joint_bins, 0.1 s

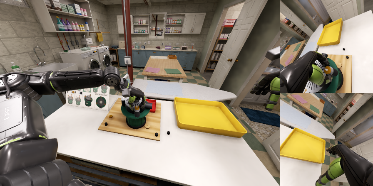R joints 118 43 -93 84 -96 81 -138, 578 -239 1209, -1 0 -100, 100 -4 -1, 96, tips 15 -12 123, 21 106 124, 4 106 125, -13 107 122, -28 104 102. L joints 130 69 -120 121 95 -55 18, 437 236 1079, 0 1 -100, -83 55 1, 33, tips 15 -23 124, 24 -71 125, 6 -71 125, -10 -40 66, -21 -39 60. Torso joints 435. Base. Camera 101 42 1424, 74 39 -55, 47 -88 0

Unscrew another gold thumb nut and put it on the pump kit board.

128 128 128 128 128 128 128 255 128 128 128 128 128 128 128 128 128 128 128 128 128 128 128 107 127 150 115 151 118 81 88 128 128 128 128 128 128 128 128 128 128 128 128 128 128 128 128 128 128 128
